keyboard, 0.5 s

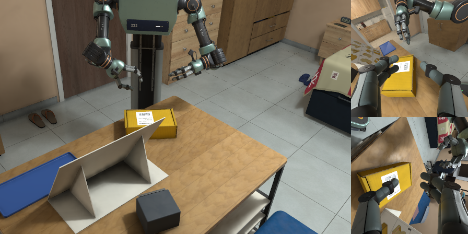R -134 743 1372, 76 64 12, 64 -77 10, 45, tips 0 -32 146, 12 31 147, -12 31 147. L 39 724 1435, -90 32 -31, -20 33 92, 45, tips 0 31 145, 12 -31 147, -12 -31 147. Base. Camera 955, 4 56 83, 100 -7 0

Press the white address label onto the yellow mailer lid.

esc
